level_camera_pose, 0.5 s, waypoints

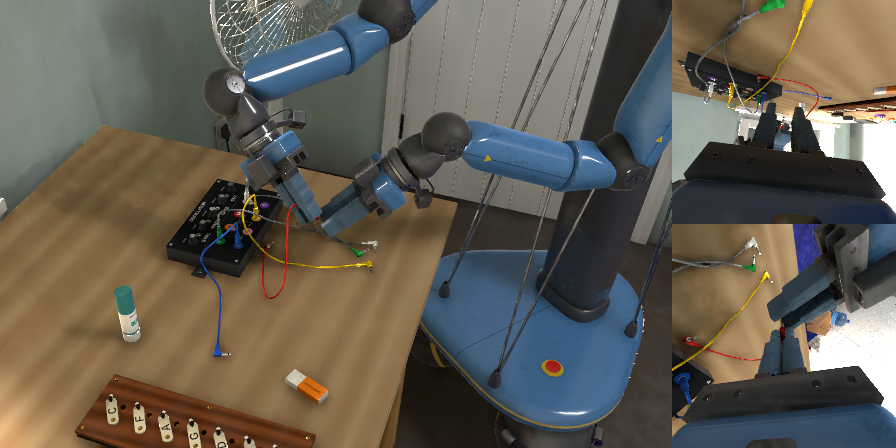R -18 744 914, 57 69 -44, 65 -71 -26, 7. L 15 764 922, -77 62 -17, 18 -5 -98, 24. Camera 867, 2 64 77, 100 -3 0
R495686479557569456565429474007 L504691481423562483518495402024

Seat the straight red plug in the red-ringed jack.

R489683480549573453574436477000 L514685483424562483519495402064
